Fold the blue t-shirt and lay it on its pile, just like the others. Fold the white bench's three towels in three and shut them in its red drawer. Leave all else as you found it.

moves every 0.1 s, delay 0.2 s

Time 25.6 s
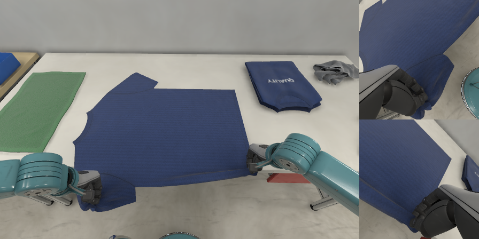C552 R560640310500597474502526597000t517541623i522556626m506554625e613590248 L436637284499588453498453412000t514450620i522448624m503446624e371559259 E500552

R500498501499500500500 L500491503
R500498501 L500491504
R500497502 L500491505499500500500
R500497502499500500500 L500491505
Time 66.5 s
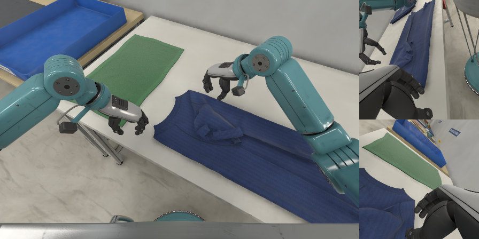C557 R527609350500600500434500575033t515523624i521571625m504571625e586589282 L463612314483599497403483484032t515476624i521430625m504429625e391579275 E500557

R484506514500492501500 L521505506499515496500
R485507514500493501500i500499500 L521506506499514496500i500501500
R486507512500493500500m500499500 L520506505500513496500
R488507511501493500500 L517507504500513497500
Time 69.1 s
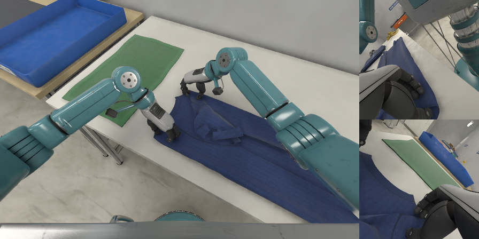C557 R512629364500600500412500547032t515523624i521570625m504570625e567584293 L486629320501600500412501547031t515476624i521431625m504430625e415586286 E500557

Lm500499501
hold
Li500497500
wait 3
Rt500502500
hold
Rt500503500i500498500m500498500 Lt500498501i500499501m500501501
R501503500m500499500 L500503500t500498500i500500501m500501500
R502503499t501507499i500495499m500498500 L501503499t500494499i500503500m500502500
R502503499t501511497i500493498m500497499 L501503499t501489498i500507499m500505499
R503503499t501511498m500496499 L502503499i500506498
Ri500496499 Lt501492498i500505499m500504499
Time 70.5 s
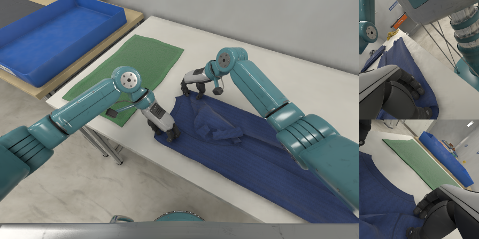C557 R512629364501600500412500547026t515526624i521566625m504568625e568584293 L486629320501600500412501547025t515473624i521433625m504432625e415586286 E500557

R502502499 L501503499t500495499i500504500m500503500
R502502499t500504499i500498500m500498500 L501502499i500503500
R502502499i500498500m500498500 L501502499m500502500
R502502499t500503499i500497500m500498500 Lt500497499i500503499m500502500
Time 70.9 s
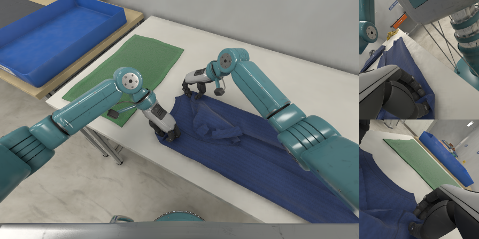C557 R513629364500600500412500547014t516534623i521561624m504565624e569585292 L487629319501600500412501547010t516463622i521439624m504438624e415586286 E500557

R502501499t500503500m500498500 L501502499m500502500
R502501499m500498500 L501502499t500497499
R502501499t500503500i500497500m500498500 L501502499
R503502499i500496499m500497499 L502502499i500501500
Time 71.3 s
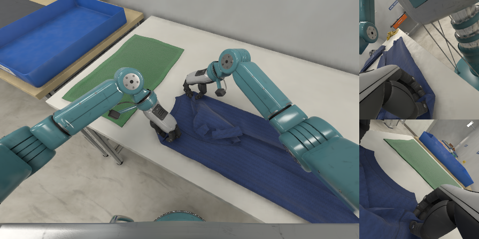C557 R513629363500600500412500547010t516537622i521560624m504564624e569585292 L488629319501600500412501547006t516462622i521441624m504440624e416586286 E500557

R503502499t500503499 L502502498
R503501499i499496499m500497500 L502502498t500497500m500500501
R503501499t500502500 Li500501500
R502501499 L501502499
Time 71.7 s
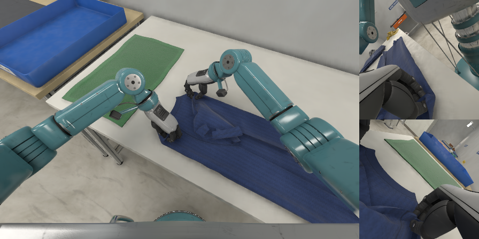C557 R514629363500600500412500547005t516539622i521558624m504562624e570585291 L488630319501600500412500547004t516461622i521443623m504441623e416587286 E500557

Rt500503500i500497499m500498499 Lt500496499i500502500m500501500
Ri500496499m500498499
Rt500503499m500497499
Rt500503499 Li500502500
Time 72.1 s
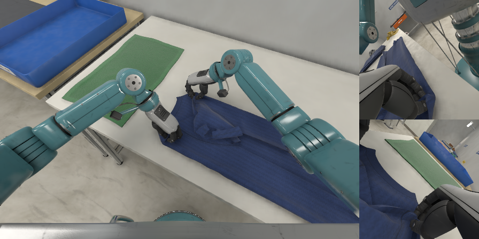C557 R515629363500600500412500547004t516540622i521557624m504560624e571586291 L489629318501600500412500547003t516461623i521443624m504442624e416587286 E500557

Lm500501500
Ri500496499 Lt500495499
hold
R501500500 L500500499i500502499m500501500
R501497500t500504499 L501498499i500503499m500502500
R502495499 L501495499t500494498
R502492499i500496499 L502492499
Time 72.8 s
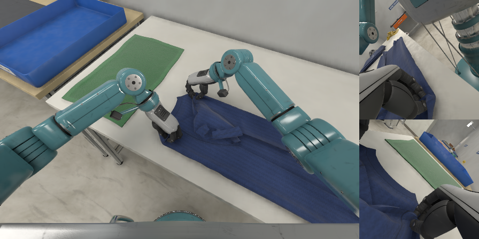C557 R515629362500600500412500547003t516540622i521557625m504559624e571586291 L489629318500600500412500547003t516461623i521443624m504442624e416587286 E500557

R502489499m500498500 L502490499
R502487499 L502488499
R503486499500500501500i500495499 L503485499500500501500
R504484499i500495498m500498499 L504484498501500502500
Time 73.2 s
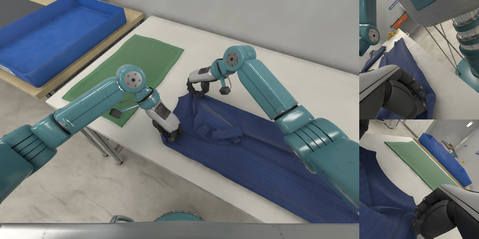C557 R516625362500600500412500547003t516540622i521557625m504558625e572585291 L490625318500600500412500547002t516460623i521443624m504443624e416586287 E500557

R504483498501500502500t500505499 L504484497
R504484497 L504484498501500501500
R504486498500500502500 L504485498501500502500
R504486499 L504486498
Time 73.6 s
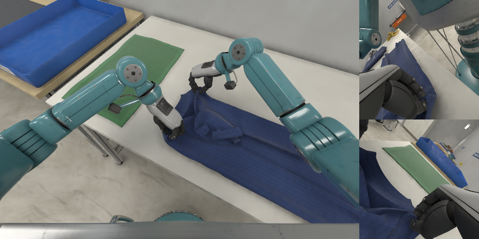C557 R517619361498600501412498547003t516539623i521556625m504558624e575584291 L491619317498600501412498547002t516460623i521443624m504443624e417584289 E500557

R503489498501499501500t500506498m501498499 L503489498500500501500
R502491498501499501500 L502491499500500501500
R502494499500500501500m500498500 L502493499
R502494500 L502495499
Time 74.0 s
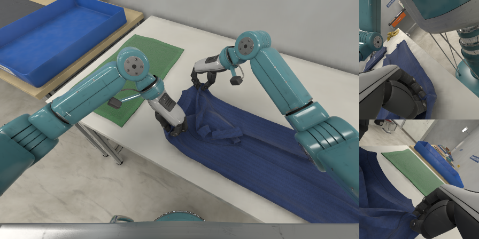C557 R519613360496600502412496547002t516540623i521556624m504558624e577584291 L492614316496600502412496547002t516461623i521443624m504443624e418582291 E500557

L501497500
Ri499495498m500498499
hold
hold
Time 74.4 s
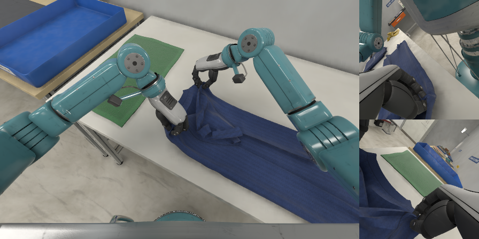C557 R519611360496600502412495547002t516540623i521556625m504557625e578583291 L493612316496600502412495547002t516461623i521443624m504443624e419581292 E500557

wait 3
R501496499 L501496499
R502493498501500501500 L502493498501500501500
R503491499 L503491498
R503492499 L504491498
R504490498 L504490498
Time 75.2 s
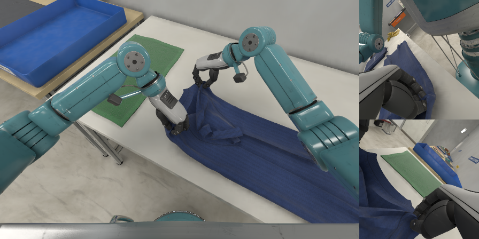C557 R520610360495600503412495547002t515540623i521557624m504557625e579583291 L493610316495600502412495547002t516461623i521443624m504443624e419581292 E500557

R504489497 L503489498
R505488497500500501500 L504488497500500501500
R505488498 L505487497
R506486497500500501500 L507486496501500501500
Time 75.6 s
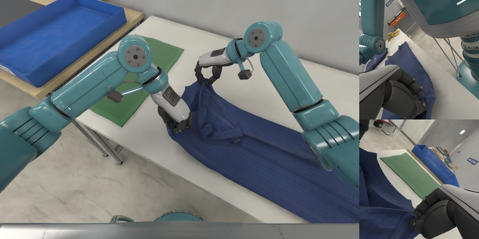C557 R521605359495600503412494547002t515540623i521557624m504557625e581582291 L495605315495600503412494547002t516461623i521443624m504443624e421579295 E500557

R507484497 L507484496
R509483496501500501500 L508483495500500501500
R510483495 L509482495500500501500
R511481494501500501500 L511480494501500501500
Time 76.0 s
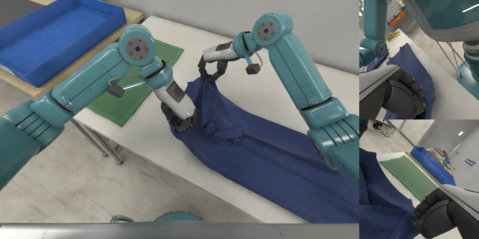C557 R524600358493600503412493547002t515540623i521557624m504557625e583581291 L497600313493600504412492547002t516461623i521443624m504443624e423577296 E500557

R512480494500500501500 L512479493501500501500
R513480494500500502500 L513479492e510483511
R514480493 L514480492500500502500e508476513
R516479492501500502500 L516478491501500502500e508471514
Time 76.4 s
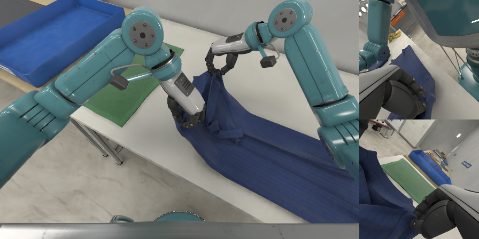C557 R529591355492600504412491547002t515540623i521556624m504557625e588578290 L503590310492600505412490547002t516461623i521443624m504443624e428571301 E500557

R518478491 L518477490e512474512
R520479489501500502500 L520477489501500501500e518478510
R521478489 L522478488500500502500e523480508
R522479488500500502500 L523478487501500502500e522474508
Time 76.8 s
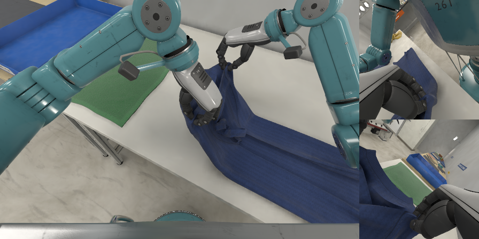C557 R536582352489599506412488547002t515540623i521556624m504557625e594576289 L509581306489599506412488547002t516461623i521443624m504443624e434560306 E500557

R523480488501500502500 L524479486e522473506
R524482488501500502500 L524481487501500501500e524477504
R525484488 L525484487501500502500e524477502
R524488487500500501500 L525487487e522474501
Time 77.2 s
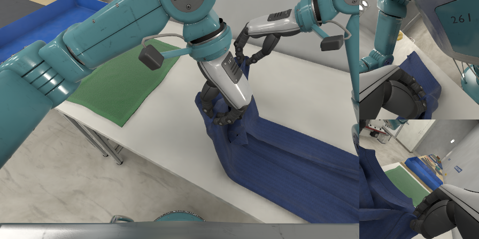C557 R544574347487599507413485547002t515540623i521556624m504557625e599574286 L518573302487599507413485547002t516461623i521443624m504443624e441552308 E500557

R523489487501500502500 L524488486501500501500e520471500
R522491488501500502500 L523490486501500502500e519472499
R523492489501500502500 L523491488e521473497
R522492489501500502500 L523492489501500501500e520475495
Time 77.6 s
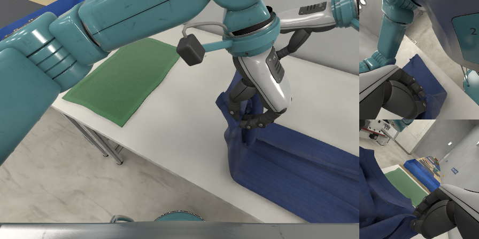C557 R555568341484598509413482547002t515540623i521556624m504557625e607573280 L530566295484598509413482546002t516461623i521443624m504443624e453538309 E500557

R520493489 L522492489501500501500e521474493
R519494489500500501500 L520494489501500501500e520475492
R519495490500500502500 L518495490501500501500e517478492
R517496491 L517496490e516481492
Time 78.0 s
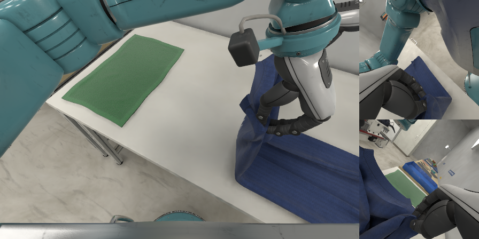C557 R563565337482598510414479546002t515540623i521556624m504557625e611572276 L538563291481598510414479546002t516461623i521443624m504443624e459530307 E500557

R516497492501500501500 L517496491500500501500e517480490
R514497493 L515496492e514481490
R513497493500500501500 L513497493501500501500e513485491
R512498494 L512499494e512488491
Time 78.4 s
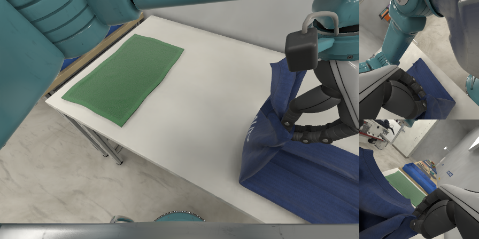C558 R571563333479597511414476546002t515540623i521556624m504557625e616572270 L546561286479597511414477546002t516461623i521443624m504443624e468518302 E500557

R511499495500500501500 L511499494e510490492
R510500495 L510499494e511490492
R509500495 L509499495501500501500e511493492
R508499495 L508499496e509489491
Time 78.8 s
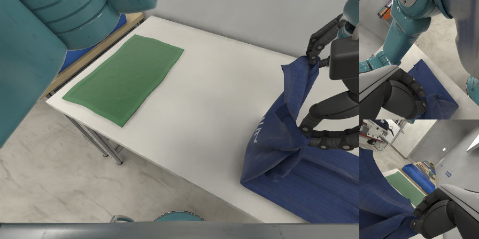C557 R576562331478597511415475546002t515540623i521556624m504557625e617572268 L551561284478597511415475546002t516461623i521443624m504443624e471515299 E500557

R507499496501500500500 L508500496e507483489
R504500497
hold
L500500500
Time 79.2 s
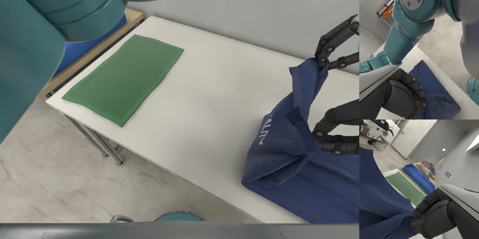C557 R579562329478597512415475546002t515540623i521556624m504557625e619572265 L554560282477597512415474546002t516461623i521443624m504443624e475510295 E500557

hold
hold
hold
hold
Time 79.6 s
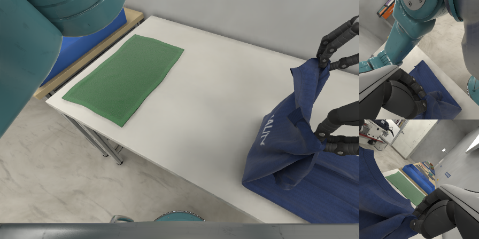C557 R580562328478597512415475546002t515540623i521556624m504557625e619572265 L555560282477597512415474546002t516461623i521443624m504443624e476509295 E500557

hold
R500500500500500501500
hold
hold
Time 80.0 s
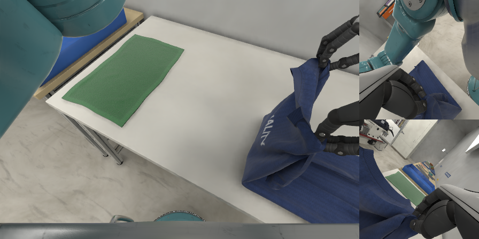C557 R580562328478597512415475546002t515540623i521556624m504557625e619572265 L555560282477597512415474546002t516461623i521443624m504443624e476509295 E500557

hold
hold
hold
hold
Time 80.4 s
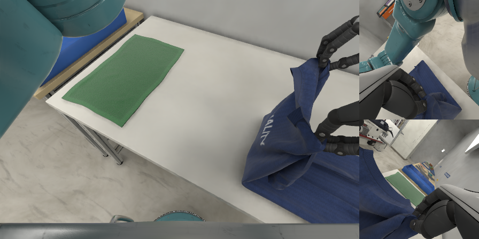C557 R580562328477597512415474546002t515540623i521556624m504557625e619572265 L555560282477597512415474546002t516461623i521443624m504443624e476509295 E500557

hold
hold
hold
hold
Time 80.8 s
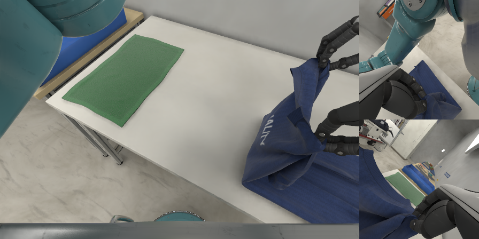C557 R580562328477597512415474546002t515540623i521556624m504557625e619572265 L555560282477597512415474546002t516461623i521443624m504443624e476509295 E500557

hold
hold
hold
hold
hold
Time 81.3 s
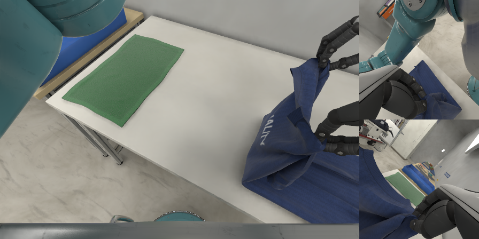C557 R580562328477597512415474546002t515540623i521556624m504557625e619572265 L555560282477597512415474546002t516461623i521443624m504443624e476509295 E500557

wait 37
R499500501 L499500500 B500499500
B499498500
R498500501 L498500501
R498500501 L498500501 B499498500
R497499502 L496500502 B499497500
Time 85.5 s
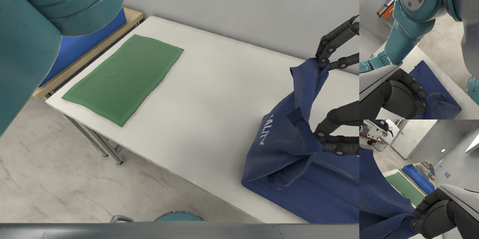C557 R579562329477597512415474546002t515540623i521556624m504557625e618572265 L555560282477597512415474546002t516461623i521443624m504443624e475509295 E500557

R497500502 L497500502 B498496500
R496500502 L497500502 B498496500
R495500502 L496499502 B497496500
R494500503 L494499503 B497495500
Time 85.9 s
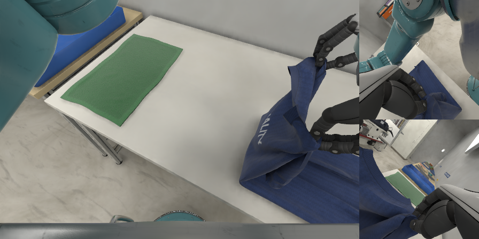C557 R578562330477597512415474546002t515540623i521556624m504557625e618572266 L553560283477597512415474546002t516461623i521443624m504443624e474509296 E500557

R495500503 L494500503 B497494500
R495500503 L494500503 B497494500
R494500504 L494500504 B497494500
R492499504 L493500504 B497493500
